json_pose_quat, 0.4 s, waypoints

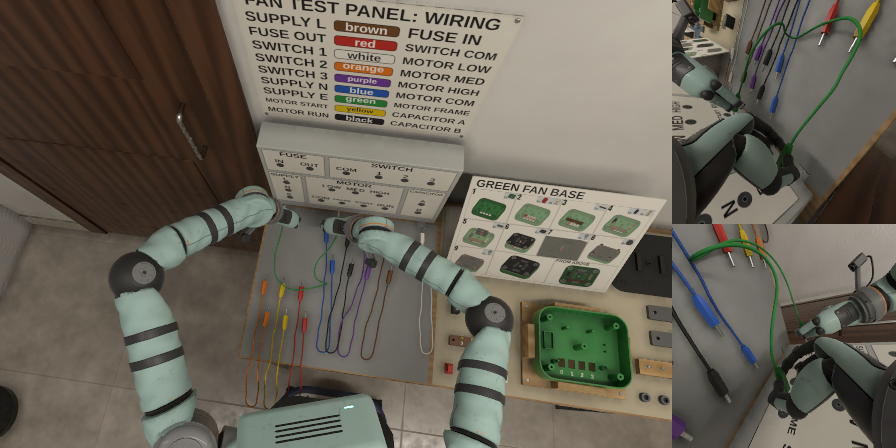R 631 46 70, 50 0 -87, -1 100 0, 1, tips 15 29 91, 17 47 92, 5 38 52. L 627 190 62, 37 32 -87, 0 94 34, 1, tips 15 -30 90, 15 -48 91, 5 -38 52. Base. Camera 223 -11 1146, 35 5 -93, 14 -99 0
{"right": {"position": [0.631, 0.046, 0.070], "rotation": [0.259, -0.004, 0.966, -0.001], "gripper": 0.001, "thumb": [0.015, 0.029, 0.091], "index": [0.017, 0.047, 0.092], "middle": [0.005, 0.038, 0.052]}, "left": {"position": [0.627, 0.190, 0.062], "rotation": [0.184, 0.033, 0.967, 0.170], "gripper": 0.001, "thumb": [0.015, -0.030, 0.090], "index": [0.015, -0.048, 0.091], "middle": [0.005, -0.038, 0.052]}, "base": [0.000, 0.000, 0.000]}

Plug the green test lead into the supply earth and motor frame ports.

{"right": {"position": [0.652, 0.041, 0.056], "rotation": [0.260, -0.004, 0.966, -0.001], "gripper": 0.000, "thumb": [0.017, 0.045, 0.081], "index": [0.019, 0.033, 0.082], "middle": [0.005, 0.038, 0.053]}, "left": {"position": [0.650, 0.187, 0.048], "rotation": [0.189, 0.033, 0.966, 0.174], "gripper": 0.000, "thumb": [0.017, -0.047, 0.079], "index": [0.019, -0.032, 0.079]}}
